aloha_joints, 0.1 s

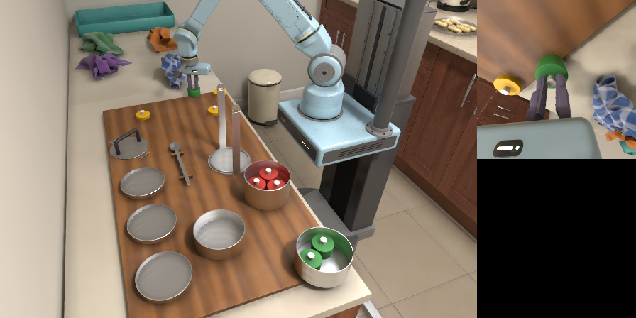R joints 38 39 3 105 -14 41 76, 467 -299 896, 0 0 -100, 87 -50 0, 14. Torso joints 526. Base. Camera 730 971 1544, -27 -74 -62, -94 34 0
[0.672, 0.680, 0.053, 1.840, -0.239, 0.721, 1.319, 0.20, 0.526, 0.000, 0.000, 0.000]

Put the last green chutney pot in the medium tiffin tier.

[0.671, 0.671, 0.053, 1.842, -0.240, 0.728, 1.317, 0.01, 0.526, 0.000, 0.000, 0.000]
